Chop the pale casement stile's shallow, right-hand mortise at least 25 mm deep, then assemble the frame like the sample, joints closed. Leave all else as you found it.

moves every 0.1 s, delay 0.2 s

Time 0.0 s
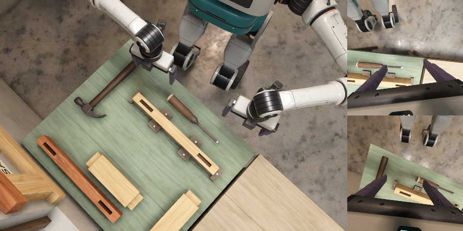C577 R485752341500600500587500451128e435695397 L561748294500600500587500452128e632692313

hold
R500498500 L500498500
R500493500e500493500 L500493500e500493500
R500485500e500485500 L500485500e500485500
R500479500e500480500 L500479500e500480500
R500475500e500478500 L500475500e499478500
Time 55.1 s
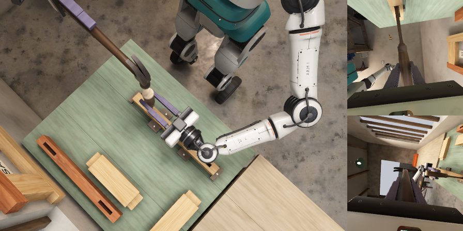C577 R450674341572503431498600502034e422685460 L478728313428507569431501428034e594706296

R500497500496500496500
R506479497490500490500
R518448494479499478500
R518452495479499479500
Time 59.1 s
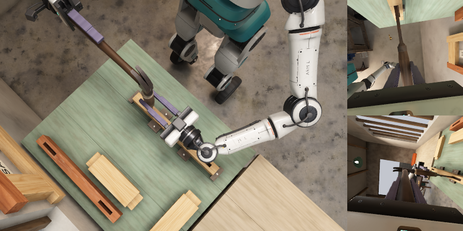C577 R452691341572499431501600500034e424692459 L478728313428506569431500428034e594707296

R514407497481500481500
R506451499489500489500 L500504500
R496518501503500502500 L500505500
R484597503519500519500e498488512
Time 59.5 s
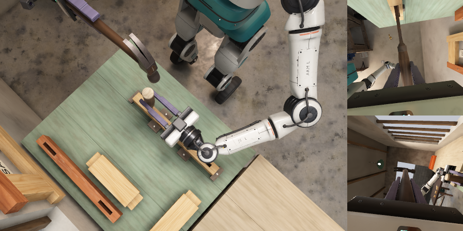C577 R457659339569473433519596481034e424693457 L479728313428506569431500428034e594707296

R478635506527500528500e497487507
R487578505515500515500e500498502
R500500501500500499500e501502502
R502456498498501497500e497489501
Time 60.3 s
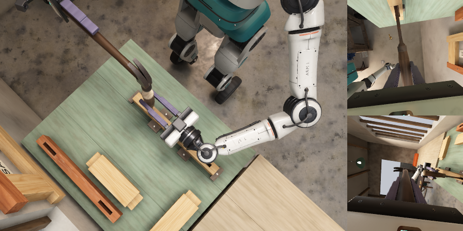C577 R451676341572501431499600500034e422686459 L479728313428506569431500428034e594707296

R500495499496500496500e501505500
R501497499496500496500e501505499
hold
R500497500497500497500 L500505501
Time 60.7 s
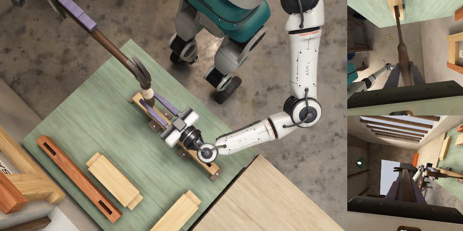C577 R451676341572501431499600501034e422685459 L479728313428506569431500428034e594707296

hold
R502491499495500495500
R512462495485500485500
R521438493477500477500
R513467497486499485500
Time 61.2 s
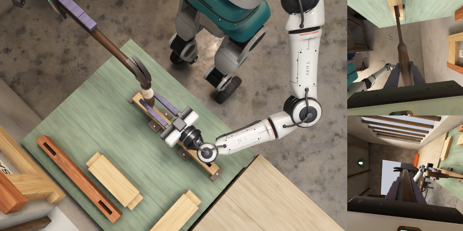C577 R451675341572499431501600499034e422685459 L478728313428506569431500428034e594707296

R499523501503499501500
R484596503520500520500
R478635507527501529500
R487577505514500515500
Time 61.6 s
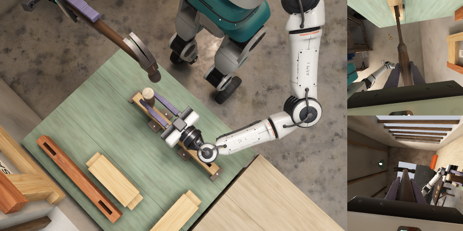C577 R456666339571478433516598485034e423692457 L479728313428506569431500428034e594707296

R501501500500500498500
R508466497497500495500
R511446496493500492500
R513414496485500485500
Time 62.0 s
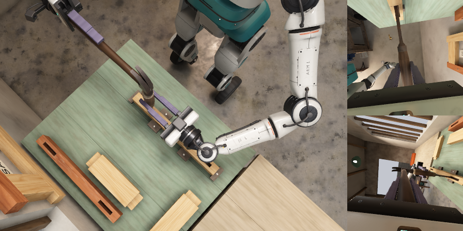C577 R451694341572501431499600500034e424692459 L478728314428507569431500428034e594707296

R513407497482500481500
R506451499490500489500 L500504500
R496518501502499502500
R484597503519500520500 L500505500
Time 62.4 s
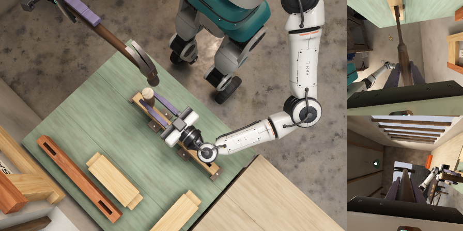C577 R457662339570476433517597483034e423692457 L478728313428506569431500428034e594707296

R477636506527501529500e498489508
R486578505515501514500
R500501501501500498500
R503456498499500497500
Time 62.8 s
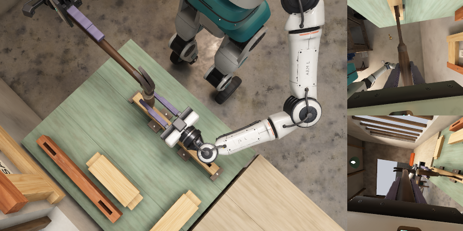C577 R451695341572507431493600504040e423691459 L479728313428506569431500428035e594707296

R500436498498500497500
R499446500496500497500
R500480501 L500505501
R499496500
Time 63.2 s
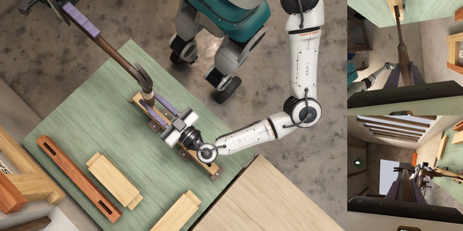C577 R451680340573501431500600501034e422688459 L478728313428506569431500428034e594707296

hold
R500496500496500496500
hold
R507478497490500490500
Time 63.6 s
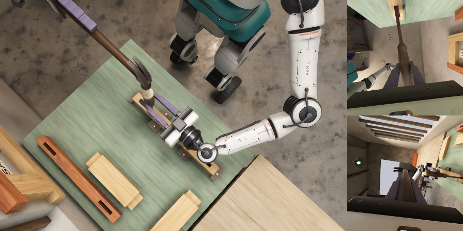C577 R451676341572502431499600501034e422686459 L478728313428506569431500428034e594707296

R519444494479500479500
R518448495480500479500
R505492499494499493500 L501504500
R491560501511500512500
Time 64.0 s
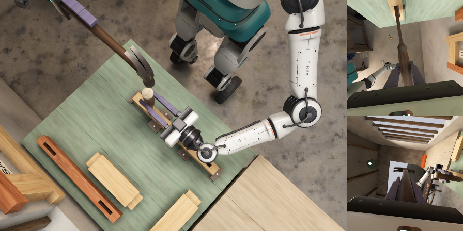C577 R455664339571481432513598486034e423691457 L478728313428506569431500428034e594707296

R480627505526500527500e497484512
R481615507523501523500e497488505 L500505501
R494527503503500503500e500499502
R505484499500501496500e500499503 L500504500
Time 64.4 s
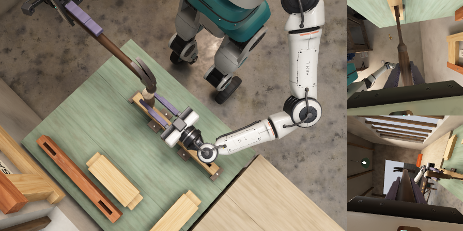C577 R452689340572505431496600503034e423689459 L479728313428506569431500428034e594707296

R509458496496500495500e499496501
R513429496489500489500e499498497
R514404496481500481500e500505491
R510424498483500483500e501508490
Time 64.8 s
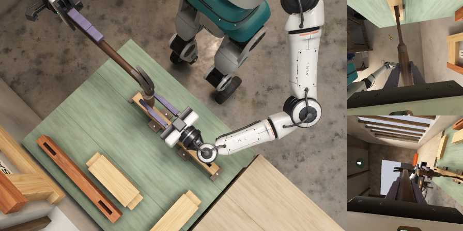C577 R453687340572497431503600498034e423691459 L478728313428506569431500428034e594707296

R501482500495500495500e501504497
R490559501511500512500e500496508
R479628505526500527500e499492509
R480615506523501523500e500497505 L500505500
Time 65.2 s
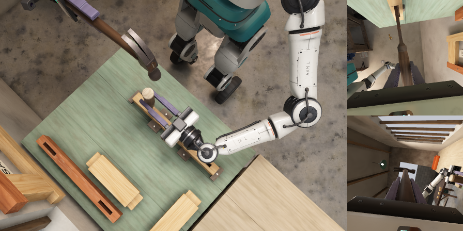C577 R457662339570474433519597482034e423691457 L479728313428506569431500428034e594707296

R495527503503500503500e501503502
R503478500500501497500e498492503
R502441498499500497500e495481501
R500435499497500497500e495482498
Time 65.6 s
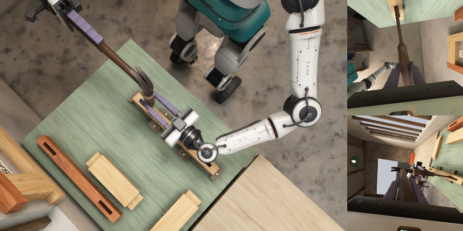C577 R451695341573502431498600500035e423691459 L478728313428507569431500428034e594707296

R499464500498500499500e498492498
Re500500499
hold
hold
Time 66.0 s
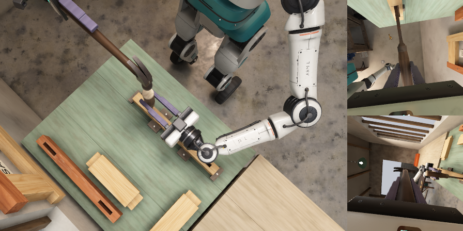C577 R451676340573501431499600501034e422685459 L478728313428506569431500428034e594707296

R501496500
R502491499495500494500
R512461496484500484500
R520438494476500476500
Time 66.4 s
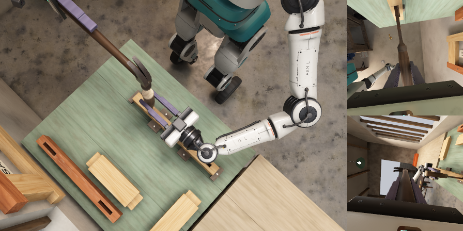C577 R451676340572501431499600501034e422685459 L478728313428506569431500428034e594707296

R513467497486500485500
R499523500503500502500
R485596503520500521500
R478635507527500529500
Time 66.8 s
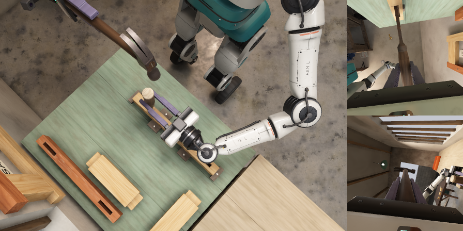C577 R457662339570474433519597482034e423692457 L479728313428506569431500428034e594707296

R487578506515500514500
R501500501499500497500
R507466497496501495500
R510447496493500492500
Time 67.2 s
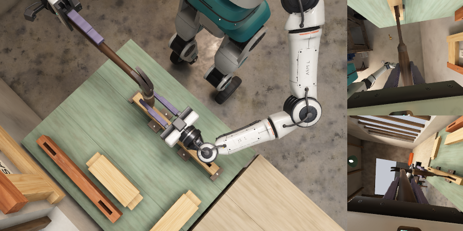C577 R451696341572505431496600503040e424692459 L478728313428506569431500428034e594707296

R513414495484500484500
R514407496480500479500
R505451499489500488500
R496518501503499503500
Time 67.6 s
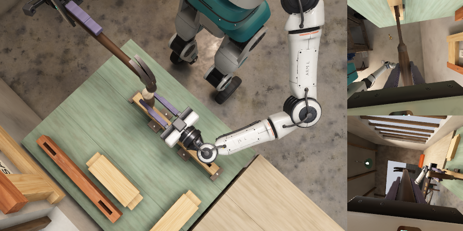C577 R455673339571485431511599489034e424692458 L478728313428506569431500428034e594707296

R484596503519500520500e497485512
R478636506527500528500e497485509
R487578506515500515500e500497504
R500500501501501499500e500500502 L500504500
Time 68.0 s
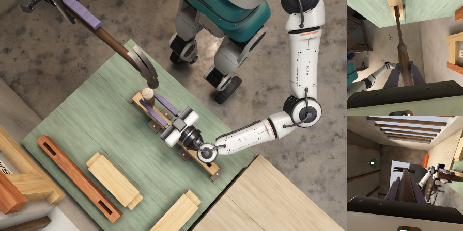C577 R454679339572493431504600495034e423690458 L478728313428506569431500428034e594707296

R503456498501501499500e495482502
R501432498498500498500e494479498 L501505500
R499446500e496485498
R499480501498500499500e499496499
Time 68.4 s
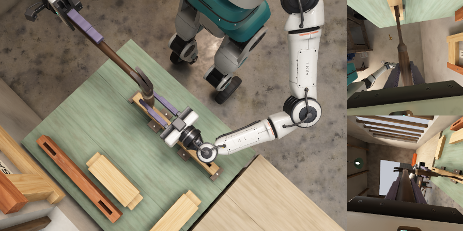C577 R451689340572500431501600501034e423689459 L478728313428506569431500428034e594707296

Re500501498
Re501505499 L500505500
hold
hold
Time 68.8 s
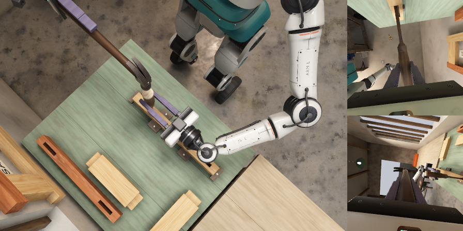C577 R451676340572501431499600501034e422684459 L478728313428506569431500428034e594707296

hold
hold
R513462496485500484500
R521434494476500474500
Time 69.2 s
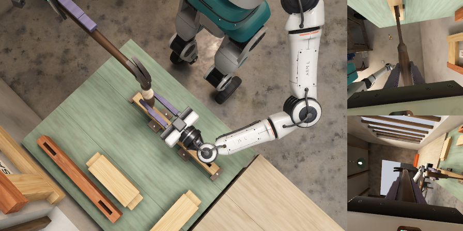C577 R451676340572500431500600500034e422685459 L478728313428506569431500428034e594707296

R513464497485499484500
R498524500503499502500
R485596503520500521500
R478635507527501529500
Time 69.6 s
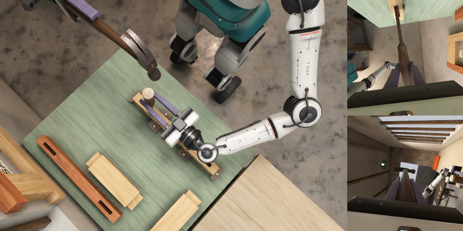C577 R456666339571478433516598485034e423692457 L478728313428506569431500428034e594707296

R487578506514500514500
R501501501500500498500
R508466497498501495500
R510446496493500492500
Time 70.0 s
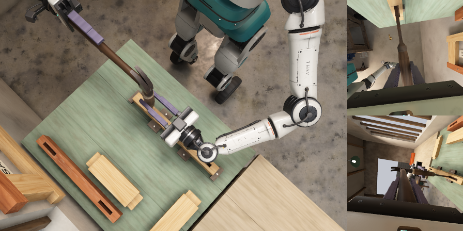C577 R451695341573502431498600501036e424692459 L478728313428507569431500428034e594707296

R513414495484500485500
R513407496480500480500
R506451499489500488500 L500504500
R496518501503500502500
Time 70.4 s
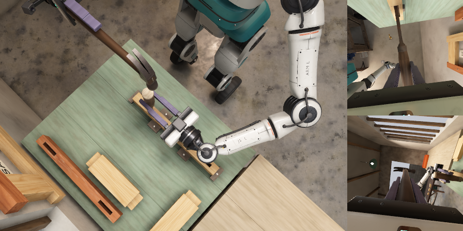C577 R456667339571479432515598486034e424692458 L478728313428506569431500428034e594707296

R484596503519500520500e497484512
R478636507527500528500e497485509
R487578506515500514500e500498503
R500500501501501499500e500500501 L501504500
